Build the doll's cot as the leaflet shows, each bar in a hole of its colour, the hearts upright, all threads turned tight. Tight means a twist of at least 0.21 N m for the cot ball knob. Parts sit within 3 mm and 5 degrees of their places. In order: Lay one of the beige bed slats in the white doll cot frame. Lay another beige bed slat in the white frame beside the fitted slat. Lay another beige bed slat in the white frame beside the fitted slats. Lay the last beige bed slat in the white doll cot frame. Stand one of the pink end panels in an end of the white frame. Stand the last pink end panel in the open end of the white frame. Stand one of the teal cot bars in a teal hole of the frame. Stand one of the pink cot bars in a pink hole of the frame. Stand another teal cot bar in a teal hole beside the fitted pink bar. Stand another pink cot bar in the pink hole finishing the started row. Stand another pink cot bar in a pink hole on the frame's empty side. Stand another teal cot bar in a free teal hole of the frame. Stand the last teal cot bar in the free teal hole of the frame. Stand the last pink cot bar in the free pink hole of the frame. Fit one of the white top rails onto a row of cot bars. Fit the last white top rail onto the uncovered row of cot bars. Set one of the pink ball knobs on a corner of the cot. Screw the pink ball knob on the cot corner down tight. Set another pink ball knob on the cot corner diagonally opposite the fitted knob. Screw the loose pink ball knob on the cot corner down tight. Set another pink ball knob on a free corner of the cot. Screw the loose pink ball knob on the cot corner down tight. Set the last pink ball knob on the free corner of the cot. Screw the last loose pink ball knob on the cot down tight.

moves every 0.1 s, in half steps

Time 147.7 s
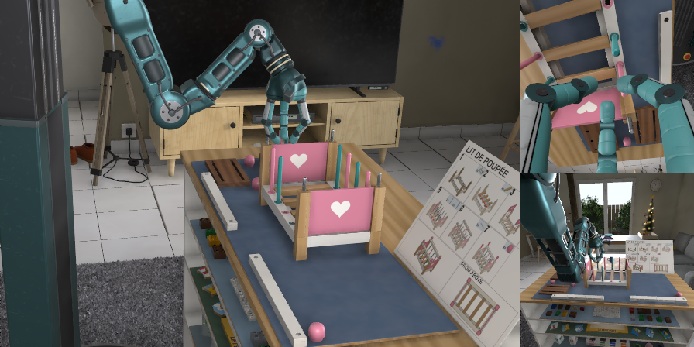C521 R521644677503600498412504548025t500479652i518510653m482510652e454629676

R498496611500476502500
R494502612500476502500
R491506610502478502500
R491506610502478502500
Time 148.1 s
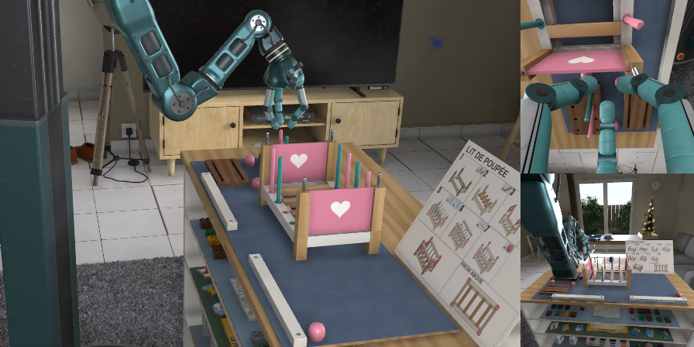C521 R520643704502600498404502529025t500479652i518510653m482510652e456627685

R491508610502478502500
R493508610502478502500
R494510612502478502500
R495516608502476502500
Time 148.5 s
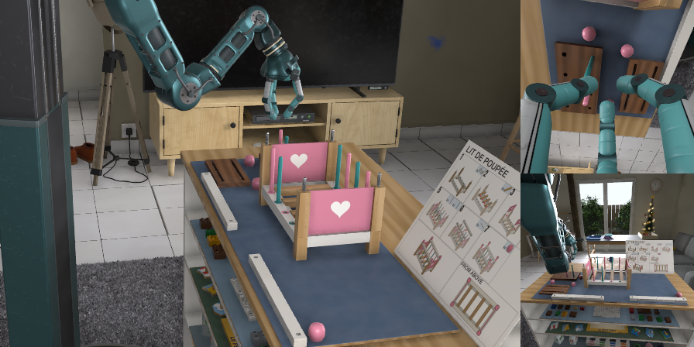C521 R519644725501600499401501515025t500479652i518510653m482510652e458623696

R508540594502474502500
R519564576502474500500
R518574547502480500500
R513572524502488500500
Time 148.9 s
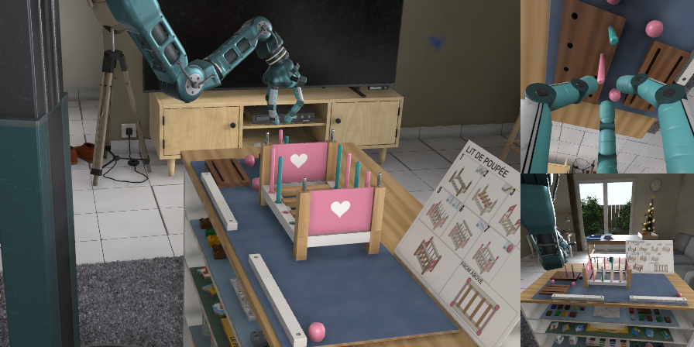C521 R521655745500600499400500494025t500479652i518510653m482510652e459621701

R508560508504494499500
R502546500
R502528498
R502514498
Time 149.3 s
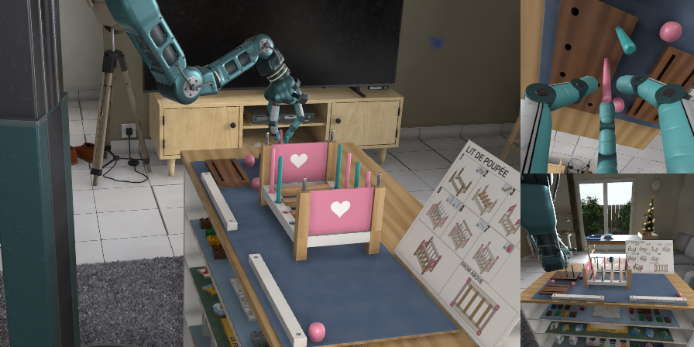C521 R522665746500600500400500492025t500479652i518510653m482510652e457622700

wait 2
R500502500
hold
Rt500502500i497498500m502499500
Rt500508500i495497500m507496500
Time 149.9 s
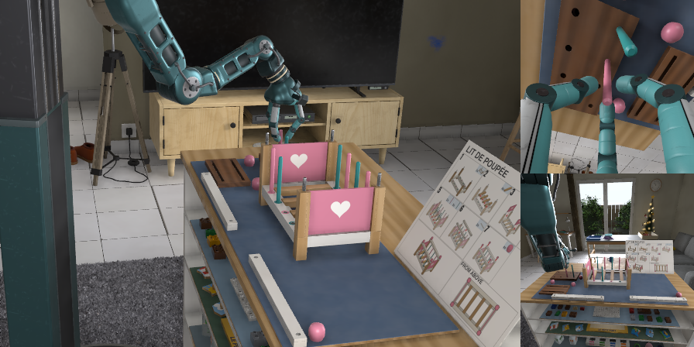C521 R522666746500600501400500492023t500480652i517510653m483510653e457622700

Rt500510500m504497500
Rt500505500i495497500m505497500
hold
Rt500503498i495497497m506497497
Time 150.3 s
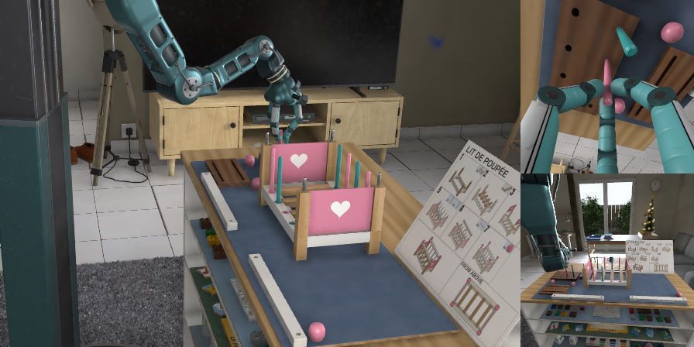C521 R522666746500600500400500492010t500487652i511507653m488507653e457622700

Rt500502500i498499500m502499500
Rt500502499i496498498m503498498
Rt500505498i492495496m508496496
Rt500509495i487493492m512493492
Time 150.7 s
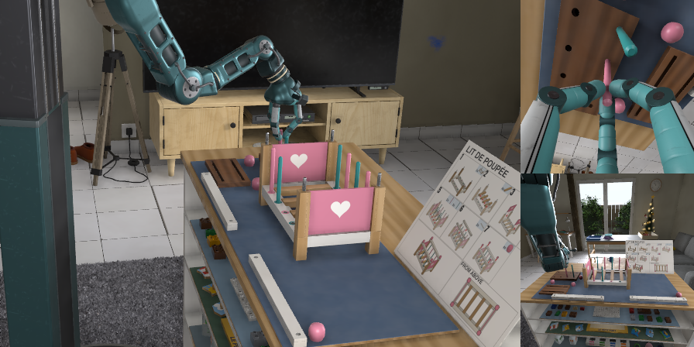C521 R522666746500600500400500492006t500489652i510506652m490506652e457622700

R500500500i488493493m511493493
R500486500i489494494m511494494
R500472500
R500470500
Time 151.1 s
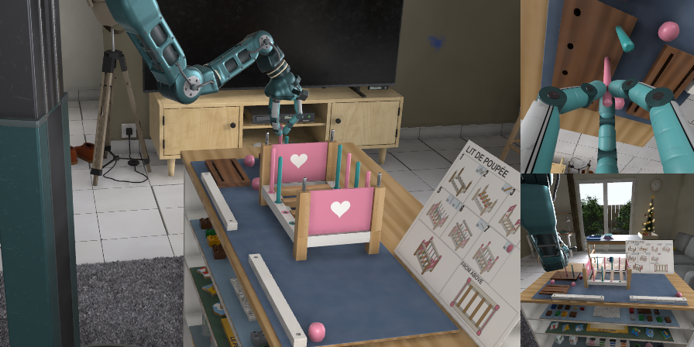C521 R522661746500600501400500492005t500490651i509505652m490506651e458622700

R500474500
R500484500
R502494502
hold
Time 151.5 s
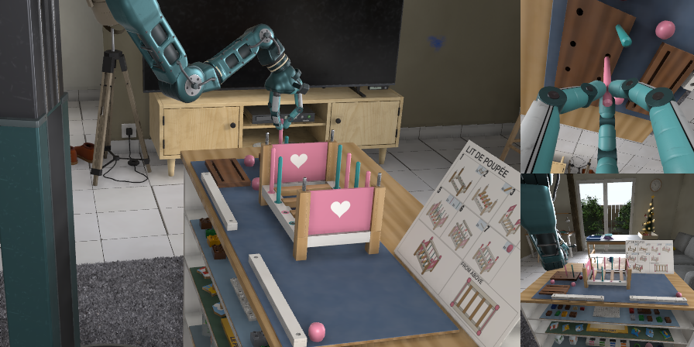C521 R522658746500600501400500492005t500490651i509505652m490506651e458621701

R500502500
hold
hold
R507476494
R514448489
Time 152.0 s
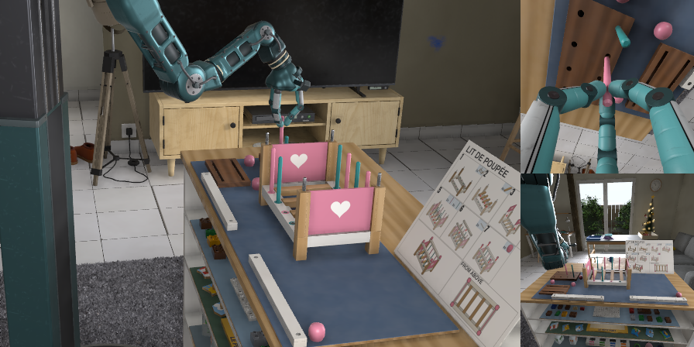C521 R522656746500600500400500492005t500490651i509505652m490506651e459620701

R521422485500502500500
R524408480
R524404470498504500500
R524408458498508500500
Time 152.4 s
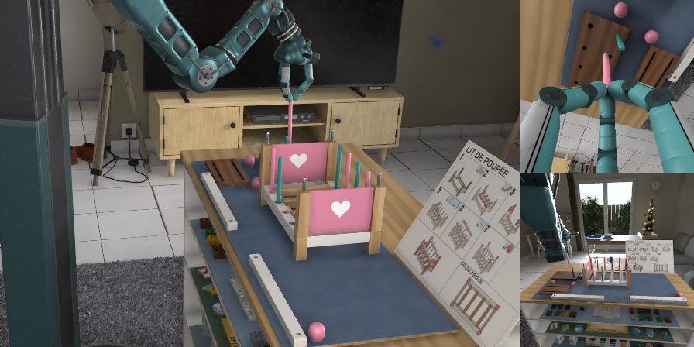C521 R528634740501600500400501495000t500492650i507504650m493504650e466615704

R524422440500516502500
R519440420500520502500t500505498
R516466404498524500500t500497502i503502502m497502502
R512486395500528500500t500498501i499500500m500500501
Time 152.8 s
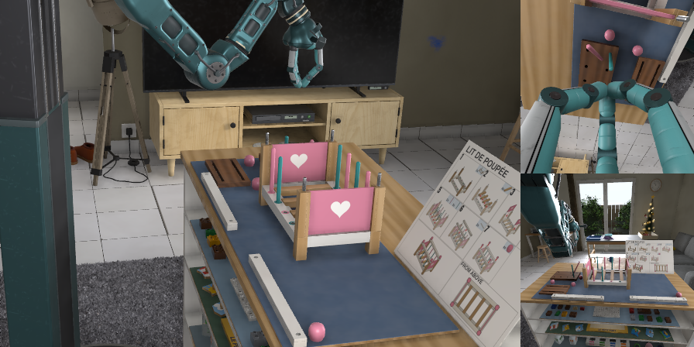C521 R532623722500600500401500511001t500491651i508504651m492505651e473612700

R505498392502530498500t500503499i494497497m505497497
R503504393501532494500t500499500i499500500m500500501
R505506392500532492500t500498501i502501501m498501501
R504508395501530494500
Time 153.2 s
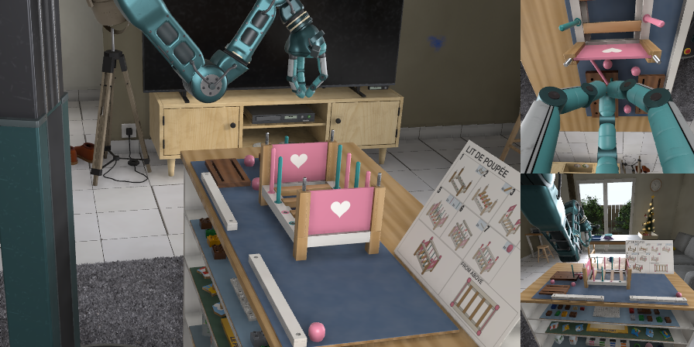C521 R533623698505600502406504534003t500490652i508505652m492505652e473617689

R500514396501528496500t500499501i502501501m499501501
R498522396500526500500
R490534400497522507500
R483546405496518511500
